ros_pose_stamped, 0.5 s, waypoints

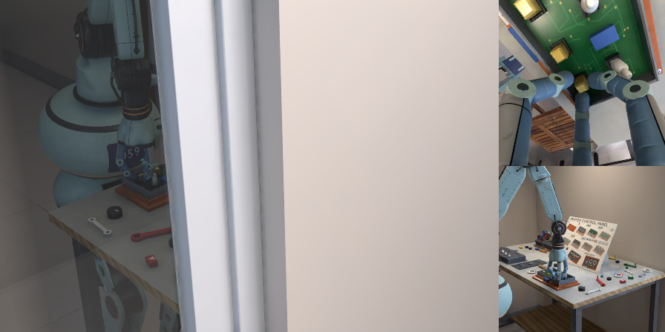R 272 -123 45, -3 -1 -100, 50 -87 -1, 20, tips 0 -19 147, 14 8 146, -16 9 147. Base. Camera 1764 -1060 905, -68 58 -44, 66 75 -4
pose: {position: {x: 0.2723, y: -0.1225, z: 0.0450}, orientation: {x: 0.966, y: 0.260, z: -0.013, w: 0.000}}
gripper: {position: 0.0195}
thumb: {thumb_x: 0.0000, thumb_y: -0.0193, thumb_z: 0.1469}
index: {index_x: 0.0135, index_y: 0.0081, index_z: 0.1462}
middle: {middle_x: -0.0155, middle_y: 0.0095, middle_z: 0.1473}
base: {forward: 0.0000, left: 0.0000, turn_left: 0.000}

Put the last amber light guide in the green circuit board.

pose: {position: {x: 0.2723, y: -0.1225, z: 0.0610}, orientation: {x: 0.966, y: 0.260, z: -0.013, w: 0.000}}
gripper: {position: 0.0237}
thumb: {thumb_x: 0.0000, thumb_y: -0.0194, thumb_z: 0.1472}
index: {index_x: 0.0181, index_y: 0.0104, index_z: 0.1470}
middle: {middle_x: -0.0177, middle_y: 0.0097, middle_z: 0.1465}
